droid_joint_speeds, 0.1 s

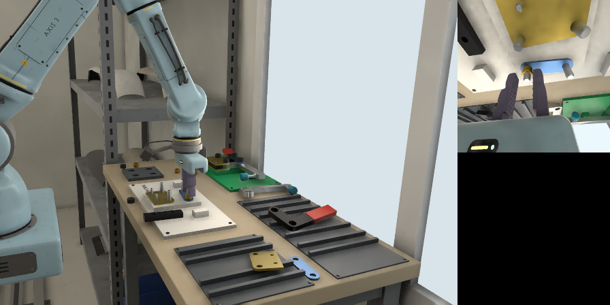R joints -1 29 -4 126 -3 28 -13, 466 -17 38, 1 -1 -100, 0 100 -1, 24. Torso joints 530. Base. Camera 160 -897 352, 41 88 -24, 91 -42 3

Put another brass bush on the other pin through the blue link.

[-0.35, -0.11, -0.06, -0.19, -0.10, 0.35, 0.22, 0.67, -0.001, 0.000, 0.000, 0.00]
